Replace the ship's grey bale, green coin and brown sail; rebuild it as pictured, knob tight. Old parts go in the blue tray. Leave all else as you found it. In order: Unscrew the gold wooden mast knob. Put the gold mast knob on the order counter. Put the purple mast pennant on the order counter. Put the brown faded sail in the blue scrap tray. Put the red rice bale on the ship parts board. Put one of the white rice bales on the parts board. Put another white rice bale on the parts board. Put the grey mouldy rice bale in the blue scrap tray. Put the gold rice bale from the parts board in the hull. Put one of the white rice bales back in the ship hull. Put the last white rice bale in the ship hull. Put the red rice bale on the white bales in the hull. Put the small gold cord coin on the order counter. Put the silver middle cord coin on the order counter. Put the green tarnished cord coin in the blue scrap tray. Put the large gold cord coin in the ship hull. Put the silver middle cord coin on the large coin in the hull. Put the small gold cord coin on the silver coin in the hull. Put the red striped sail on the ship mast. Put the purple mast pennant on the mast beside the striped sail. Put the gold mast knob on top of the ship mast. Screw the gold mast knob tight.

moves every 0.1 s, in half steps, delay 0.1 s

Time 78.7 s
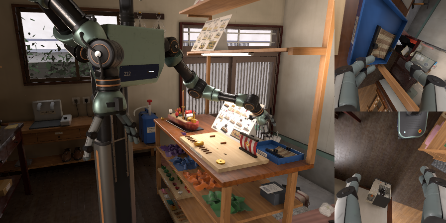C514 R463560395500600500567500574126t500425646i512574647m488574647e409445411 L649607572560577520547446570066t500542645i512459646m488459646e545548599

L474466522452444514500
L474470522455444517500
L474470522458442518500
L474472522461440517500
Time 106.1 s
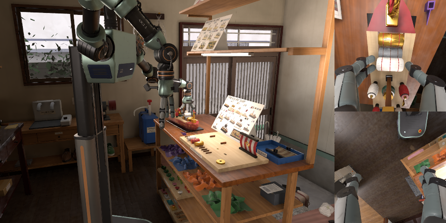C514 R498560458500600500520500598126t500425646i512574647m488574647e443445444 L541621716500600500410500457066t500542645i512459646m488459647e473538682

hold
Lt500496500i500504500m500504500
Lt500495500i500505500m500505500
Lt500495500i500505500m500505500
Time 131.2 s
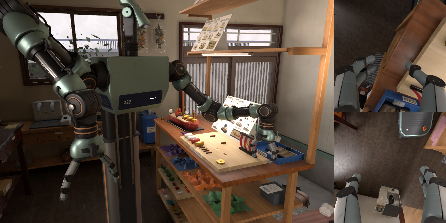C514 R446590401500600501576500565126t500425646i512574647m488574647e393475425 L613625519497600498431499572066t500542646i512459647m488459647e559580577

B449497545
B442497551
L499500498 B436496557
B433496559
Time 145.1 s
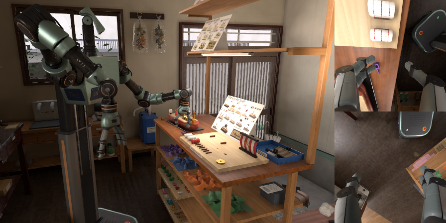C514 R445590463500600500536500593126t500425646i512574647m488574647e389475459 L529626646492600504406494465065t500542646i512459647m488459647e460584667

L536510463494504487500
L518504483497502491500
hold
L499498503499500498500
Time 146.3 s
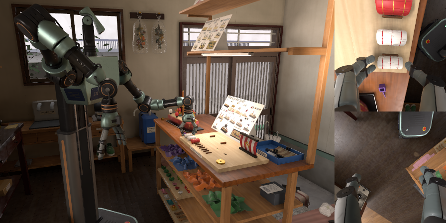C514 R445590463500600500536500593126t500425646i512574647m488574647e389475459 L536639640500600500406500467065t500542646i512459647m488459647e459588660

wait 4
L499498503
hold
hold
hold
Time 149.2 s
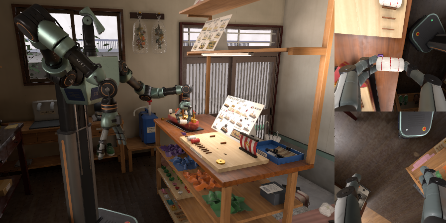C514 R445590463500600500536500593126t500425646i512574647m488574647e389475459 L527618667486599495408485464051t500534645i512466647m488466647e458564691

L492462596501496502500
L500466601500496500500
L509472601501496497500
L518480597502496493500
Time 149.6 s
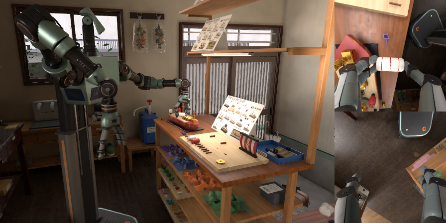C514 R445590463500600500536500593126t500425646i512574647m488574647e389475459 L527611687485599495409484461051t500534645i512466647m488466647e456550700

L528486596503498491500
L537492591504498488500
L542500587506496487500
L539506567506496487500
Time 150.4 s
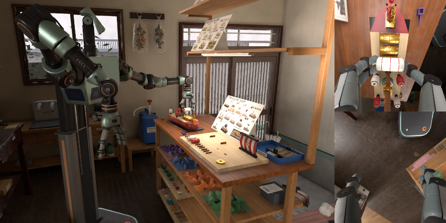C514 R446590463500600500536500593126t500425646i512574647m488574647e389475459 L541610717499600499410499457051t500534645i512466647m488466647e465551694

hold
hold
hold
hold
L497498497
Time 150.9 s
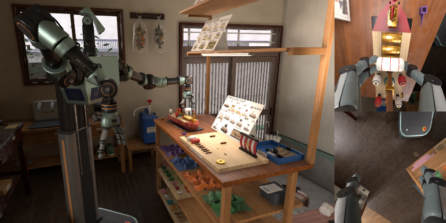C514 R445590463500600500536500593126t500425646i512574647m488574647e389475459 L541610717500600500410500457051t500534645i512466647m488466647e464552694

hold
hold
hold
L497514497
L497532497500498500500
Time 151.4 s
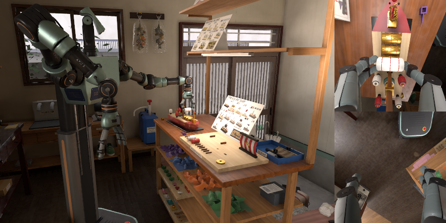C514 R445590463500600500536500593126t500425646i512574647m488574647e389475459 L541611717500600500410500457051t500534645i512466647m488466647e464552694

L495540497
L498534501
L497528499
L497518499
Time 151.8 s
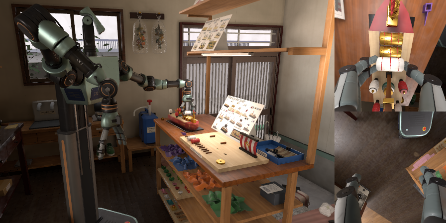C514 R445590463500600500536500593126t500425646i512574647m488574647e389475459 L541619716500600499410499456051t500534645i512466647m488466647e465555691

L496508499
hold
hold
hold
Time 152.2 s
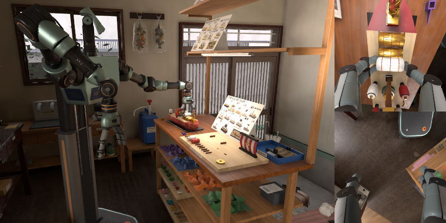C514 R445590463500600500536500593126t500425646i512574647m488574647e389475459 L541621716500600500410500456051t500534645i512466647m488466647e465556691

Lt500491498i500507499m500507499
Lt500497500i500502500m500502500
Lt500501500i500499500m500499500
Lt500502500i500498500m500498500
Lt500503500i500497500m500497500
Lt500504500i500496500m500496500
Lt500506500i500495500m500495500
Lt500504500
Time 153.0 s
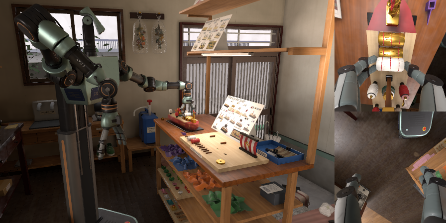C514 R445590463500600500536500593126t500425646i512574647m488574647e389475459 L541621716500600500410500456059t500539646i512462647m488462647e465556691

hold
hold
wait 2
L497492499
L497474499
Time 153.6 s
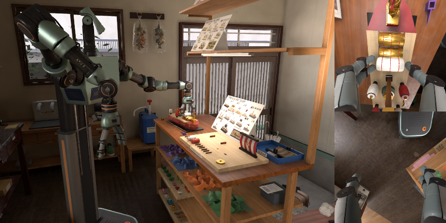C514 R445590463500600500536500593126t500425646i512574647m488574647e389475459 L541621716500600500410500456065t500542646i512459647m488459647e465556691

L497452497
L494432483499502498500
L492426463
L488434434497502499500
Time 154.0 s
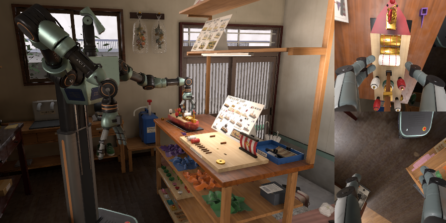C514 R445590463500600500536500593126t500425646i512574647m488574647e389475459 L540609713501600500410500457065t500542646i512459647m488459647e462550696

L487448412496504499500
L485464399
L488476394496504501500
L490490394
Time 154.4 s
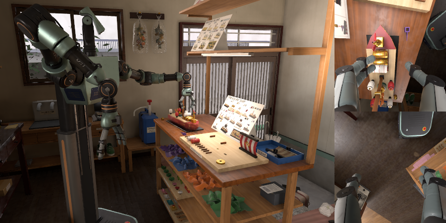C514 R445590463500600500536500593126t500425646i512574647m488574647e389475459 L538601693501600498409500459065t500542646i512459647m488459647e458546700

L491500393497504499500
L494510394497504499500
L496518394
L497526398500504500500
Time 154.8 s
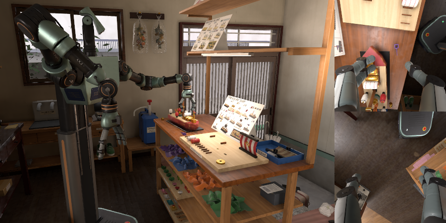C514 R445590463500600500536500593126t500425646i512574647m488574647e389475459 L537603671501600497408500461065t500542646i512459647m488459647e461558693

L500532399
L501538403500504500500
L503546404500504500500
L505550408
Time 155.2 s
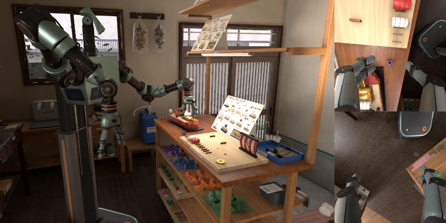C514 R445590463500600500536500593126t500425646i512574647m488574647e389475459 L538611650501600497407500464065t500542646i512459647m488459647e464575675

L506554411502504499500
L507558415503504501500
L509554425503504501500
L507544441502502499500
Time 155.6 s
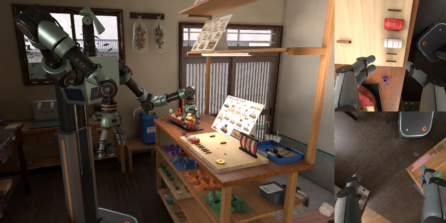C514 R445590463500600500536500593126t500425646i512574647m488574647e389475459 L539623632500600499406499467065t500542646i512459647m488459647e466585655

L505532458502502499500
L500518481
hold
hold
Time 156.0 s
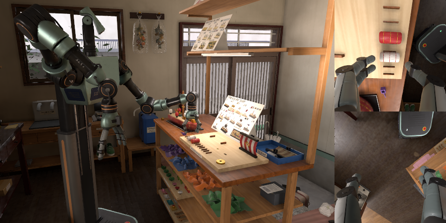C514 R445590463500600500536500593126t500425646i512574647m488574647e389475459 L540628626500600500405500467065t500542646i512459647m488459647e466587649

hold
hold
L500498500
L500510500
L500534500
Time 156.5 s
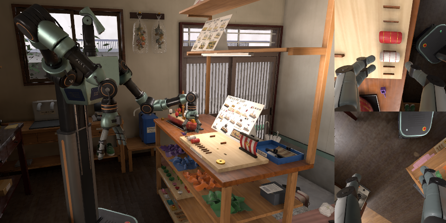C514 R445590463500600500536500593126t500425646i512574647m488574647e389475459 L540628626500600500405500467065t500542646i512459647m488459647e466587648

L498550501501498497500
L498552501
L498538501
hold
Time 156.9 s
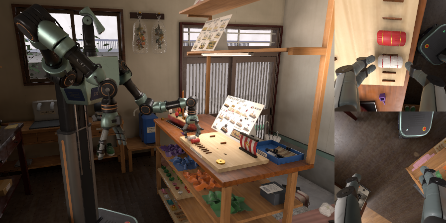C514 R445590463500600500536500593126t500425646i512574647m488574647e389475459 L540638626500600500406501467065t500542646i512459647m488459647e464589647

L498502501
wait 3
L499498503
hold
L499498504
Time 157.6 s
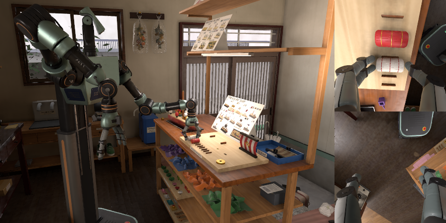C514 R445590463500600500536500593126t500425646i512574647m488574647e389475459 L540640626501600500406501467065t500542646i512459647m488459647e463589647

L499498503
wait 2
Lt500495500i500505500m500505500
hold
Lt500495500i500505500m500505500
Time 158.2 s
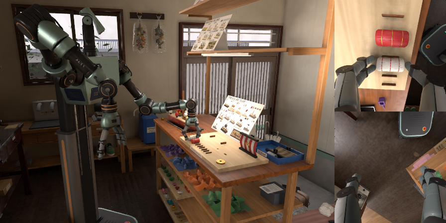C514 R445590463500600500536500593126t500425646i512574647m488574647e389475459 L541640626501600500406501467059t500539646i512462647m488462647e463589647

Lt500495500i500505500m500505500
Lt500495500i500505500m500505500
Lt500499500i500505500m500505500
Lt500497499i500502499m500502499
Lt500492498i500505499m500505499
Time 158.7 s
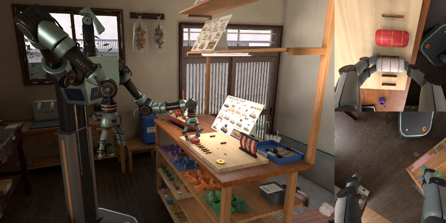C514 R445590463500600500536500593126t500425646i512574647m488574647e389475459 L541640626501600500406501467053t500536646i512466647m488466647e463589647

Lt500487497i500507498m500507498
Li500508499m500508499
L498486501t500488498i500509499m500509499
L499466503
L498448518501500497500
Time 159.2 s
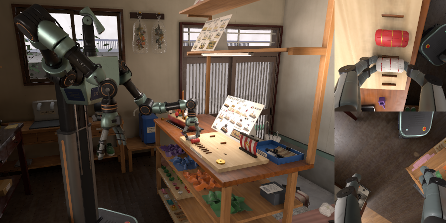C514 R445590463500600500536500593126t500425646i512574647m488574647e389475459 L541638626501600500406501467051t500534645i512466647m488466647e464589648

L496442544503498495500
L493442568504496492500
L493440585503496491500
L494434595501496491500
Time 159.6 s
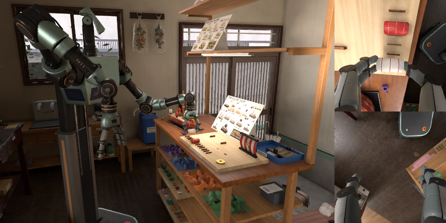C514 R445590463500600500536500593126t500425646i512574647m488574647e389475459 L540626636505600503406506465051t500534645i512466647m488466647e463585661

L494436595502498493500
L494440595501498497500
L497442598501496497500
L498444600
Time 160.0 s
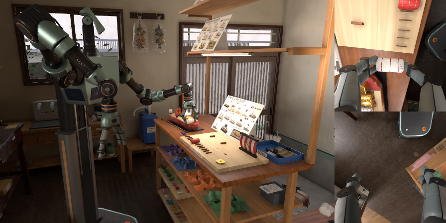C514 R445590463500600500536500593126t500425646i512574647m488574647e389475459 L540613656510599504408510463051t500534645i512466647m488466647e461571683

L499448604500496500500
L500454608498496501500
L504462604499496503500
L507468609499496503500
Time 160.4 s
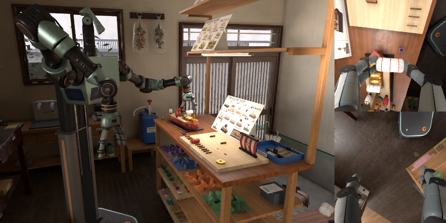C514 R445590463500600500536500593126t500425646i512574647m488574647e389475459 L540603678510599504409510461051t500534645i512466647m488466647e458552698

L509480609497496505500
L511500608498496507500
L514524599496496508500
L512544572497498509500
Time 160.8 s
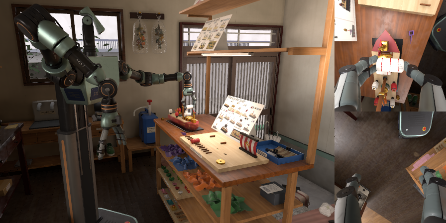C514 R445590463500600500536500593126t500425646i512574647m488574647e389475459 L543601701505600502410506458051t500534645i512466647m488466647e462550697

L505552540499498509500
L500540513
L499518503501500502500
hold
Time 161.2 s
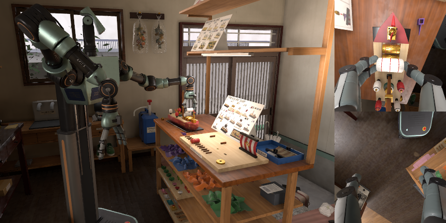C514 R446590463500600500536500593126t500425646i512574647m488574647e389475459 L545611709500600500410500456051t500534645i512466647m488466647e467554691

L497496497502500499500
hold
L497498499
hold
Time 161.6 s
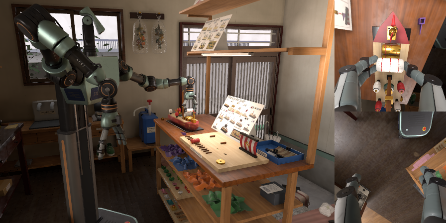C514 R445590463500600500536500593126t500425646i512574647m488574647e389475459 L545611709500600500410500457051t500534645i512466647m488466647e467555691

L497508499
L497524497
L496536495500498500500
L497538497
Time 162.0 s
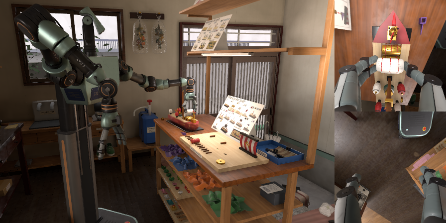C514 R445590463500600500536500593126t500425646i512574647m488574647e389475459 L544614709500600500410500456051t500534645i512466647m488466647e467556689

L497532499
L497524499
L497512499
hold
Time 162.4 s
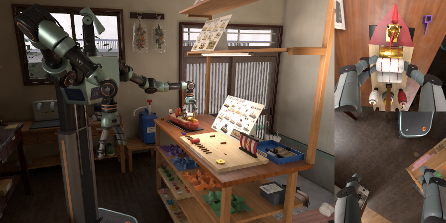C514 R445590463500600500536500593126t500425646i512574647m488574647e389475459 L545621708500600500410500456051t500534645i512466647m488466647e467559688

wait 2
Lt500492499i500507499m500507499
Lt500497500i500502500m500502500
Lt500501500i500499500m500499500
Lt500502500i500498500m500498500
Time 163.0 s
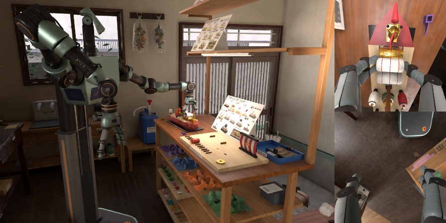C514 R445590463500600500536500593126t500425646i512574647m488574647e389475459 L545621708500600501410501456054t500536645i512465647m488465647e467559688

Lt500503500i500496500m500496500
Lt500504500i500496500m500496500
Lt500505500i500495500m500495500
hold
hold
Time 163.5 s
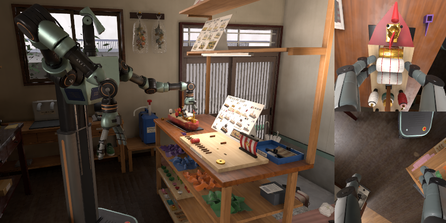C514 R445590463500600500536500593126t500425646i512574647m488574647e389475459 L545621708500600501410500456064t500541645i512460647m488460647e467559688

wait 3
L497494499
L497474499
L499456498
L508454485499500498500
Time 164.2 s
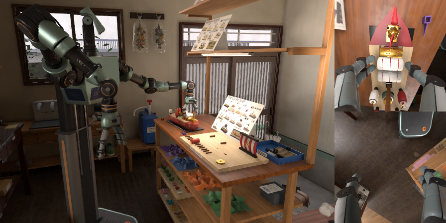C514 R445590463500600500536500593126t500425646i512574647m488574647e389475459 L545617708500600501410500456065t500542645i512459647m488459647e467557689

L519464464501502497500
L531478435503504495500
L536488414503504495500
L536492401501504496500
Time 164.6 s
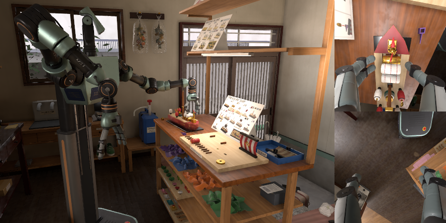C514 R445590463500600500536500593126t500425646i512574647m488574647e389475459 L551612696503600502409504458065t500542645i512459647m488459647e470560684

L529496397501504497500
L521502394501504497500
L514506392501504497500
L505510391
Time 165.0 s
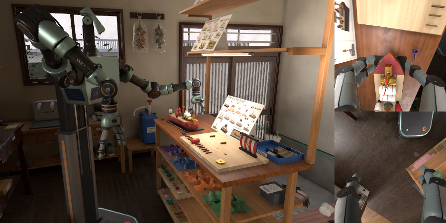C514 R445590463500600500536500593126t500425646i512574647m488574647e389475459 L556613674505600502408506460065t500542645i512459647m488459647e475567673

L500514392502504499500
L494518394500504500500
L488520394498504501500
L481522394498504501500
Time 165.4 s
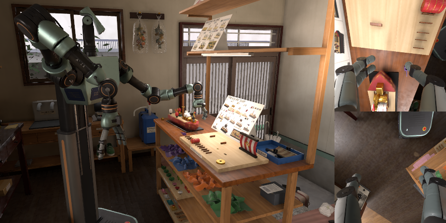C514 R445590463500600500536500593126t500425646i512574647m488574647e389475459 L556616651505600503407506463065t500542645i512459647m488459647e475575661

L478524398499504503500
L474526399499504503500
L471528400499504503500
L468530405497504503500
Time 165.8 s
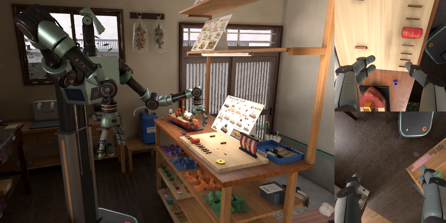C514 R445590463500600500536500593126t500425646i512574647m488574647e389475459 L551622629504600502406504466065t500542645i512459647m488459647e473582647

L469528415497502505500
L473524433497502505500
L479520450
L488510477499502503500
